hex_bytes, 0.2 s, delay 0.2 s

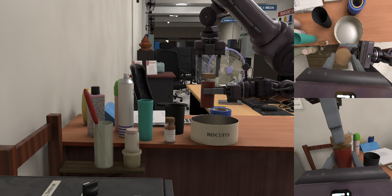R 229 155 1180, -98 4 19, 19 0 98, 51. L 234 89 1177, 2 99 14, 98 1 -20, 51. Camera 376, 0 16 99, 100 -1 0

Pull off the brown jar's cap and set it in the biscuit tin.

8008008008008008009F68067FD7E38008008009E8
